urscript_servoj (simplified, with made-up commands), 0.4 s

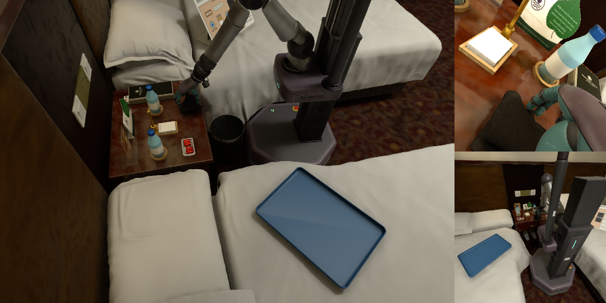R joints -17 44 -18 108 -55 -15 60, 578 43 591, -1 0 -100, 99 11 -1, 74, tips 15 3 125, 24 93 126, 6 92 125, -10 40 66, -21 39 59. Torso joints 430. Base. Camera 476 1063 1546, -5 -59 -80, -100 9 -1
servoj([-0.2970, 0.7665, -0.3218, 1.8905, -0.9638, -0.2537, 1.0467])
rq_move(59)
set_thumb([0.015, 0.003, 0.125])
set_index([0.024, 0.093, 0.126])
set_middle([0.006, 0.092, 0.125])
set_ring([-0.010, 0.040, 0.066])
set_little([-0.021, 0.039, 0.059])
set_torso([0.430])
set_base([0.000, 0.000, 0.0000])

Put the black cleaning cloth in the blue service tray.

servoj([-0.3407, 0.8187, -0.3752, 1.8882, -0.8779, -0.3077, 0.9979])
rq_move(55)
set_thumb([0.015, 0.001, 0.125])
set_index([0.024, 0.092, 0.126])
set_middle([0.006, 0.091, 0.125])
set_ring([-0.010, 0.040, 0.067])
set_little([-0.021, 0.039, 0.060])
